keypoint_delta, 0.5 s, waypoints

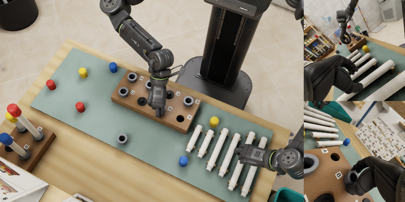R 5 1082 526, -1 100 0, -13 0 -99, 33, tips 12 15 105, 20 61 106, 5 60 106, -9 36 47, -19 36 42. L 293 1070 339, -3 99 14, 89 9 -45, 31, tips 12 -17 105, 20 -61 105, 5 -61 105, -8 -34 55, -18 -33 50. Base. Camera 1155, -2 89 46, 100 3 0

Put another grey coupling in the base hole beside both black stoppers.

R490470492501499517499499485t500493500i500510500m500510500r500499503l500499502 L500500500504501499496500503t500500500m500500500r500500500l500500500 B500500500
